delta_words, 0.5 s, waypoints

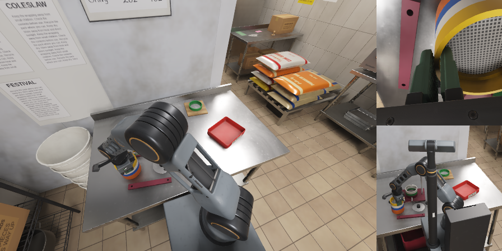R -287 635 289, 0 100 0, -57 0 82, 8. Base. Head -18 48. Camera 747, 0 75 66, 100 0 0

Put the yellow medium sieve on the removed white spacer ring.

R right 0 tipaway 0 open 18 B500500500
